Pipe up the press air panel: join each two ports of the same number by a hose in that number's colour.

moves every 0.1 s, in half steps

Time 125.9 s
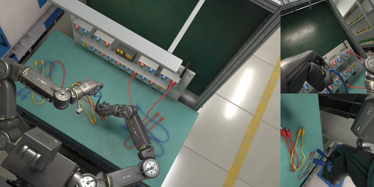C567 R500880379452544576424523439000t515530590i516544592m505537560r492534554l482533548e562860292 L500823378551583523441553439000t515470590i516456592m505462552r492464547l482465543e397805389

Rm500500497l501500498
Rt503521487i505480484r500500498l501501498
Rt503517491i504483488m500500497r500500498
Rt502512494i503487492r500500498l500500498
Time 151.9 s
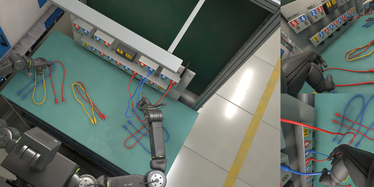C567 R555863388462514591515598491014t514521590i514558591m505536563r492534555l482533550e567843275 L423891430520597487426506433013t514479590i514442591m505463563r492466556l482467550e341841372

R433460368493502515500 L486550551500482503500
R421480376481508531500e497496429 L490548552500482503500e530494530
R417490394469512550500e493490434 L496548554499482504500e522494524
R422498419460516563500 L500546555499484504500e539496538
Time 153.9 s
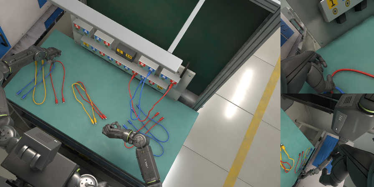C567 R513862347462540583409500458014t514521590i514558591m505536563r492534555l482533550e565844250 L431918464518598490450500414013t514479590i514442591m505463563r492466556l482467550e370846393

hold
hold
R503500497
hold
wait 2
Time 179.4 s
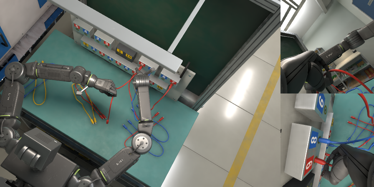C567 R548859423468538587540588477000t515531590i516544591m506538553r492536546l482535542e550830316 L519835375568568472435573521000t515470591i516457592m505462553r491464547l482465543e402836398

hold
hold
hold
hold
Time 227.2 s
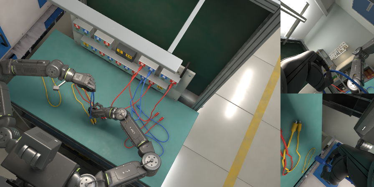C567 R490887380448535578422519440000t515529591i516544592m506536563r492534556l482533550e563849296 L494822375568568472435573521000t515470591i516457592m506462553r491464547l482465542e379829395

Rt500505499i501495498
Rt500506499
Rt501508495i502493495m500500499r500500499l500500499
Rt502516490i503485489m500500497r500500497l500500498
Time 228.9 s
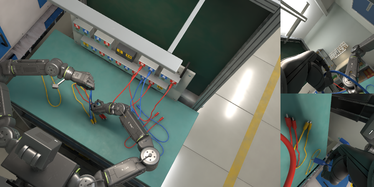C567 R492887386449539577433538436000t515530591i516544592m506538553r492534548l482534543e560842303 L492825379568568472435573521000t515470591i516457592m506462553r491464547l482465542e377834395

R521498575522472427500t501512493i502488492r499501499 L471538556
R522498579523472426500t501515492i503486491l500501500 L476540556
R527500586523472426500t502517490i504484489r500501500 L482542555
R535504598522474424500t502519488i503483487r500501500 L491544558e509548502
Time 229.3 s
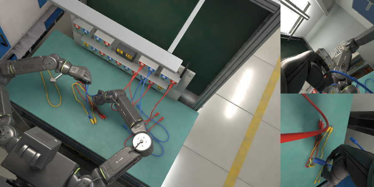C567 R496887399456550575468569435000t515530591i516544592m506538553r491535547l482535543e550830317 L488832389568568472435573521000t515470591i516457592m506462553r491464547l482465542e375842395

R543508610519474427500t503521487i505481485 L499546557
R551514613518476432500t503522485i505480483 L508544556
R558518609517478436500 L516544553
R567522588519478440500 L521542549e537540505
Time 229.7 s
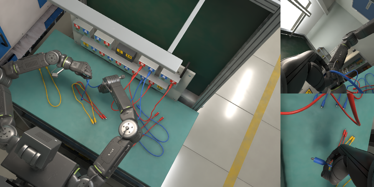C567 R505890419466558574509580441000t515531590i516544591m506538553r491536547l482535543e536828330 L488840400568568472435573521000t515470591i516457592m506462553r491464547l482465542e378849395

R576526564521478441500i505480484 L524542546
R581528540524478444500 L525540545
R582530524524478447500e503524503 L525538542
R573528512520480454500e516528493 L523530535
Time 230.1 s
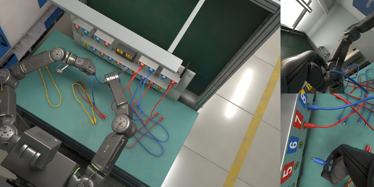C567 R518894429475558577543578455000t515531590i516544591m506538553r491536547l482535543e530830334 L492847408568568472435573521000t515470591i516457592m506462553r491464547l482465542e385854396

R563524506517482462500e522536492 L518524525
R541516501512488473500 L511512515
R523508498t503521487i505480485
Rt502517490i504484489m500501499r500501499
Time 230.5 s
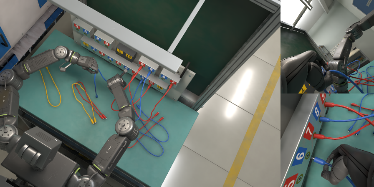C567 R527898430479557580560572465000t515531590i516544591m506538553r491536547l482535543e534833333 L495850412568568472435573521000t515470591i516457592m506462553r491464547l482465542e388856397

Rt501512494i503488493l500500499
Rt501511495i502489494
hold
hold
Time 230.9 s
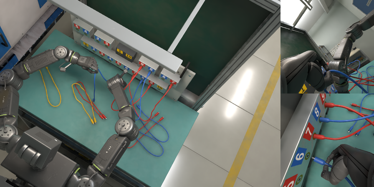C567 R527898430479556580560572465000t515530591i516544592m506539552r492537546l481535542e534834333 L495850412568568472435573521000t515470591i516457592m506462553r491464547l482465542e388856397

Ri502489493l500500501
R501498496 L501498496
hold
Rm500499501
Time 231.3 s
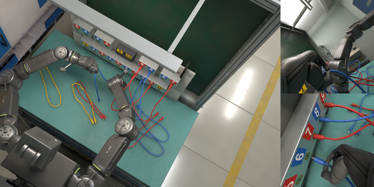C567 R527898430479556580560572465000t515530591i516544592m506539552r492537546l481535543e534834333 L495850412568568472435573521000t515470591i516457592m506462553r491464547l482465542e388856397

hold
hold
hold
hold
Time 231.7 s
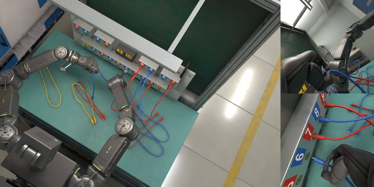C567 R527898430479556580560572465000t515530591i516544592m506538553r492537546l481535543e534834333 L495850412568568472435573521000t515470591i516457592m506462553r491464547l482465542e388856397

hold
hold
hold
hold
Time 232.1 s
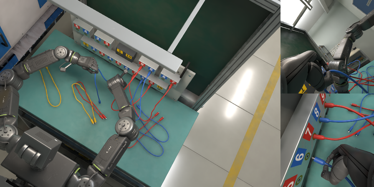C567 R527898430479556580560572465000t515530591i516544592m506538553r492537546l481535543e534834333 L495850412568568472435573521000t515470591i516457592m506462553r491464547l482465542e388856397

hold
hold
hold
hold
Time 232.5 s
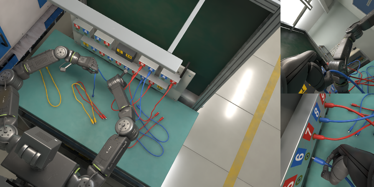C567 R527898430479556580560572465000t515530591i516544592m506538553r492537546l481535543e534834333 L495850412568568472435573521000t515470591i516457592m506462553r491464547l482465542e388856397

hold
hold
hold
hold
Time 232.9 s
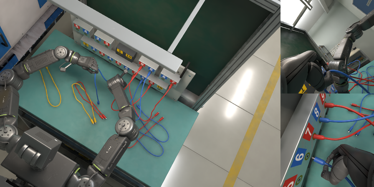C567 R527898430479556580560572465000t515530591i516544592m506538553r492537546l481535543e534834333 L495850412568568472435573521000t515470591i516457592m506462553r491464547l482465542e388856397

hold
hold
R501494498
R502490501
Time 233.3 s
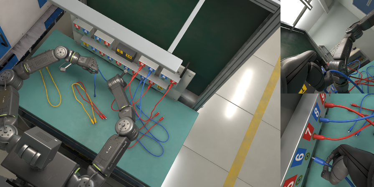C567 R527898430479556580560572465000t515530591i516544592m506538553r492537546l481535543e534834333 L495850412568568472435573521000t515470591i516457592m506462553r491464547l482465542e388856397

R503490503
R505492507
R506496505
R506496505
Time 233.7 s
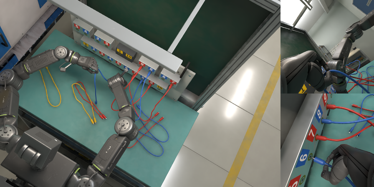C567 R528897431479556580560572465000t515530591i516544592m506538553r492537546l481535543e533834333 L495850412568568472435573521000t515470591i516457592m506462553r491464547l482465542e388856397

R505498504
R505496504
R506494500
R508488496
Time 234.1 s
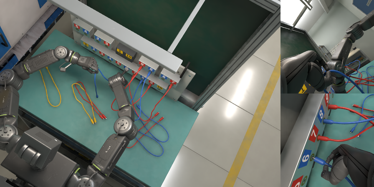C567 R529896432479557580560572465000t515530591i516544592m506538553r492537546l481535543e532835334 L495850412568568472435573521000t515470591i516457592m506462553r491464547l482465542e388856397

R510486495t501513493i502488492
R511486496t502515491i503486490
R510490503t502517490i504484489
R511494512t502519489i504483487
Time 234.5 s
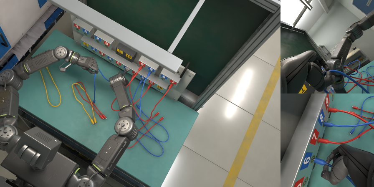C567 R530895432479556580560572465000t515530590i516544592m506538553r492537546l481535543e533834333 L495850412568568472435573521000t515470591i516457592m506462553r491464547l482465542e388856397

R511498517t503520487i505481485
R512502520t503522486i505480484
R513504516
R514506514
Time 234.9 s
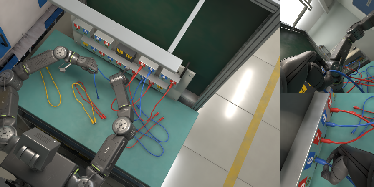C567 R530894434479556580560572465000t515531589i516544591m506538553r492537546l481535543e531836335 L494850411568568472435573521000t515470591i516457592m506462553r491464547l482465542e389856397

R511502509
R510494503
R508494506
R505496507
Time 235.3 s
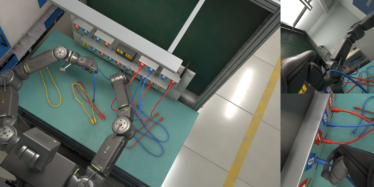C567 R531895434479557580560572465000t515531589i516544591m506538553r492537546l481535543e531836335 L495850411568568472435573521000t515470591i516457592m506462553r491464547l482465542e389856397

R503496500
R501498493
R502498491
R501498493
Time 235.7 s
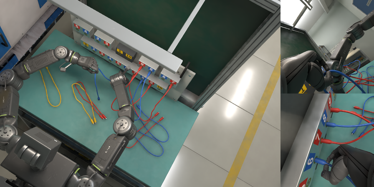C567 R531895433480556580560572465000t515531589i516544591m506538553r492537546l481535543e532835334 L495850412568568472435573521000t515470591i516457592m506462553r491464547l482465542e389856397

hold
hold
hold
hold
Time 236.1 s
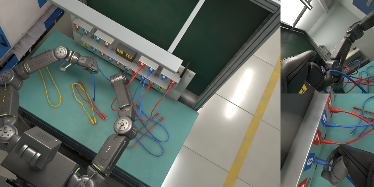C567 R531895433479556580560572465000t515531590i516544591m506538553r492537546l481535543e532835334 L495850412568568472435573521000t515470591i516457592m506462553r491464547l482465542e388856397

hold
hold
hold
hold
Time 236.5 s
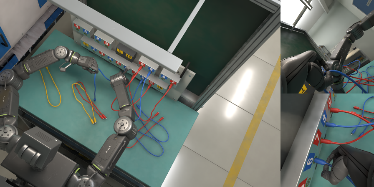C567 R531895433479556580560572465000t515531590i516544591m506538553r492537546l481535543e532835334 L495850412568568472435573521000t515470591i516457592m506462553r491464547l482465542e388856397

hold
hold
hold
hold
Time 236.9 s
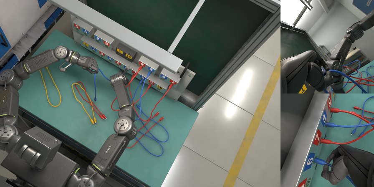C567 R531895433479556580560572465000t515531590i516544591m506538553r492537546l481535543e532835334 L495850412568568472435573521000t515470591i516457592m506462553r491464547l482465542e388856397

hold
hold
hold
hold
hold
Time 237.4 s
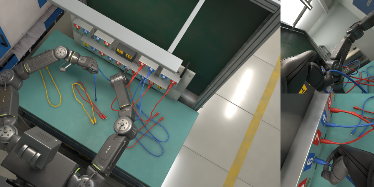C567 R531895433479556580560572465000t515531590i516544591m506538553r492537546l481535543e532835334 L495850412568568472435573521000t515470591i516457592m506462553r491464547l482465542e388856397

hold
Rt502517490i504485489m500500501r500499501l501499501
Rt500504498i501498497m500500503r500499502l501499502
Rt499493501i499511500m500500506r500498507l501497505
Rt499490502i498514501m499499508r500498508l501498506
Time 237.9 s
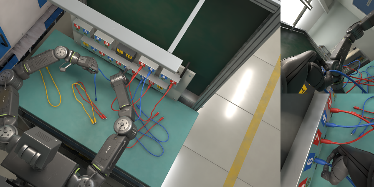C567 R531894433479556580560572465003t515528590i516549591m506537557r492535550l482533546e532835334 L495850412568568472435573521000t515470591i516457592m506462553r491464547l482465542e388856397

Rt499488502i498514501r500498507
Rt500494500i499506500r500499506
Rt500499499i500501500m500500502r500500504
Rm500500502l500500501
hold
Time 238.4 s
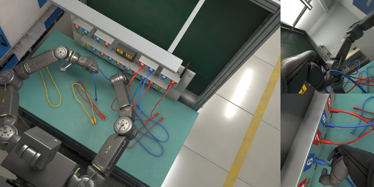C567 R531894433479556580560572465014t514521590i514558592m505536562r492533557l482532550e532835334 L495850412568568472435573521000t515470591i516457592m506462553r491464547l482465542e388856397

hold
Rm500501501
Rr499501500
R503490484m501501501 L500496497
R506476468 L500496494
R497444466500502503500r500500499 L498494490
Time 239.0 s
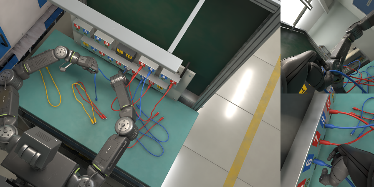C567 R531893431479556580560572465014t514521590i514558592m506537563r491534557l482532550e534833332 L495850412568568472435573521000t515470591i516457592m506462553r491464547l482465542e388856397

R482412475500504506500 L498494487
R462386489500508516500m499500499 L498494487
R449378496499512523500 L496494489
R443400481496520539500 L498494490
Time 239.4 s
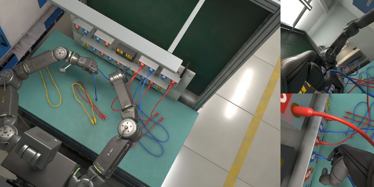C567 R526877428479555581553576462014t514521590i514558592m505537563r491534556l482532550e536824329 L495849410568568472435573521000t515470591i516457592m506462553r491464547l482465542e387856397

R445432456493528555500 L498494490
R455470433493536567500 L499494489
R463496419491538573500 L499492486
R468512413492540574500e570522439 L499492486
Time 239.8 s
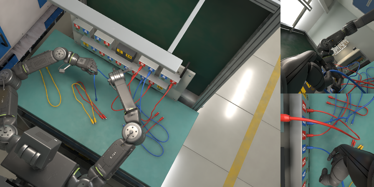C567 R518868420476550583517587453014t514521590i514558592m505537562r491534556l482532550e542821323 L494848409568568472435573521000t515470591i516457592m506462553r491464547l482465542e387855396

R468522413491540576500e569528433 L498494487
R466528414491540576500 L498494490
R461536412489540575500 L496494489
R456550413489540575500 L496494489t500489494i502511493
